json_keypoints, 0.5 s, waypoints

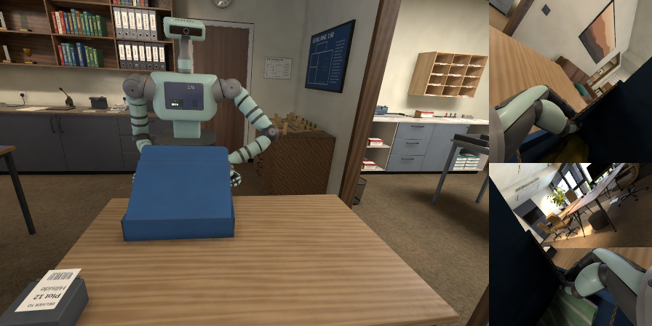R 391 -139 131, 86 48 -18, 43 -87 -25, 1, tips 12 30 104, 17 44 106, 4 43 104. L 400 208 137, 89 -46 -2, -45 -87 17, 4, tips 13 -28 104, 16 -43 106, 5 -46 107. Base. Camera 1305 132 566, -93 14 -35, 13 99 5
{"right": {"points": [287.6, -196.5, 152.1, 386.5, -130.4, 133.4, 395.4, -148.4, 128.2], "thumb": [12.4, 29.7, 104.2], "index": [17.1, 43.5, 105.8], "middle": [3.6, 42.6, 103.9]}, "left": {"points": [294.1, 264.0, 139.8, 395.0, 198.1, 139.4, 405.7, 218.7, 135.2], "thumb": [13.1, -28.3, 104.3], "index": [15.8, -42.8, 105.6], "middle": [4.9, -46.4, 106.8]}, "base": [0.0, 0.0, 0.000]}

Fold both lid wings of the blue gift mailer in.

{"right": {"points": [282.4, -194.4, 122.7, 381.4, -128.0, 106.1, 390.2, -145.3, 101.2], "thumb": [13.4, 40.9, 100.6], "index": [16.7, 33.9, 102.0], "middle": [3.6, 40.8, 103.0]}, "left": {"points": [290.3, 261.9, 106.8, 390.0, 194.6, 113.2, 399.8, 211.8, 110.3], "thumb": [19.3, -46.3, 98.3], "index": [16.4, -28.2, 99.8], "middle": [3.6, -34.0, 100.4]}, "base": [0.0, -0.3, 0.000]}
